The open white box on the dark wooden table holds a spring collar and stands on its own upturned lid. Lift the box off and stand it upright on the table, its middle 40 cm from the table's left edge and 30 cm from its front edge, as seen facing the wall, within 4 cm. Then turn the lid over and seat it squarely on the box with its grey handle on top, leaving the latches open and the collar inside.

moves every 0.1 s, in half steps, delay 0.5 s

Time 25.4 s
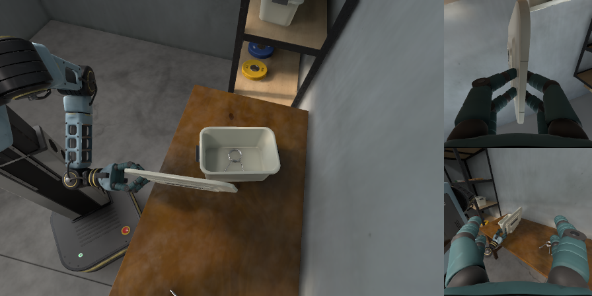C560 R370586238589509544544507410112t519434631i519566631m481566631r481434631e262620241 L454666320597477496500482598000t519505630i519493629m481493630r481505630e400635385

L533504543418518498500
L536508546420518499500
L541512549420518499500
L548516554420518499500
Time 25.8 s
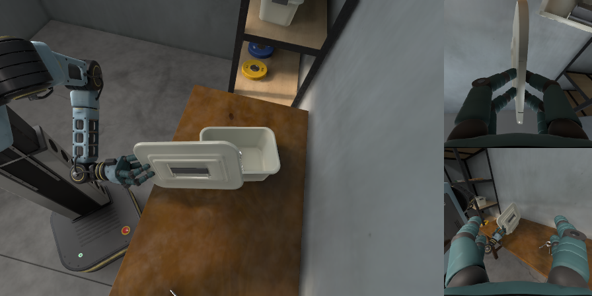C560 R370586238589509544544507410112t519434631i519566631m481566631r481434631e262620241 L458664327596474499509530595000t519505629i519493629m481493630r481505630e405632388

L556522560420518499500
L564526565421518500500
L573530570431514500500
L578532570446510503500t500480487m500535474r500467473
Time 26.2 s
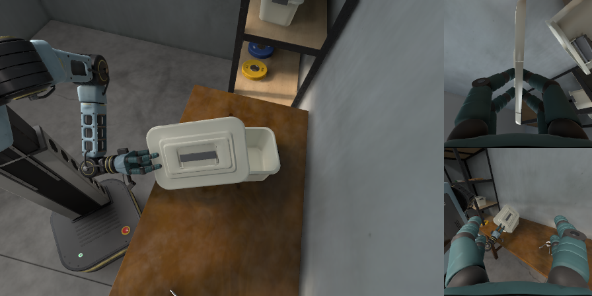C560 R370586239589509544544507410112t519434631i519566631m481566631r481434631e262620241 L463665334596473501519570569000t519504629i519492630m481492630r481504630e410629391

L567528560466506503500
L552522547483502503500
L530514527
L513506512
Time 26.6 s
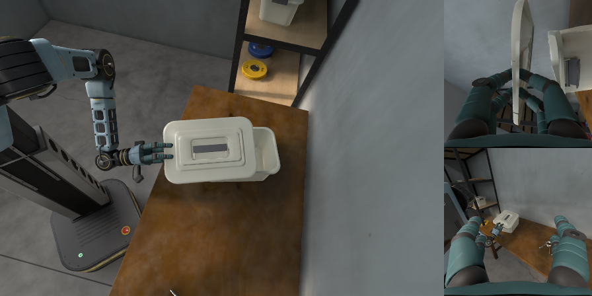C560 R370586239589509544544507410112t519434631i519566631m481566631r481434631e262620241 L472668344596473503525593526000t519504629i519492630m481492630r481504630e414626393

hold
hold
Lt500481488i500535474m500536473
hold
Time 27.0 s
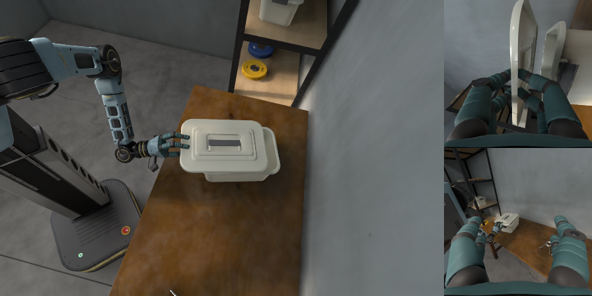C560 R371586239589509544544507410112t519434631i519566631m481566631r481434631e262620241 L484673355597475505525597501000t519504629i519492630m481492630r481504630e419624394

hold
hold
L497500500
hold
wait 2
